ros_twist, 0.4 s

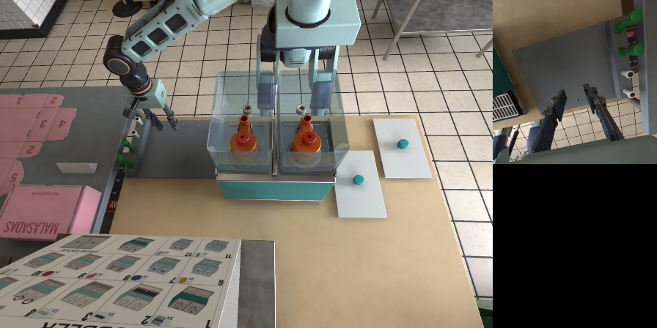R 385 -477 127, 1 -1 -100, 0 -100 1, 43. Base. Camera 827 -137 780, -41 -8 -91, -4 100 -7

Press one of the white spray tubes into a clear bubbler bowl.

twist: {linear: {x: 0.000, y: 0.000, z: 0.000}, angular: {x: 0.00, y: 0.00, z: 0.00}}
gripper: {position: 0.043}
cmd_vel: {linear: {x: -0.001, y: -0.109}, angular: {z: -0.009}}
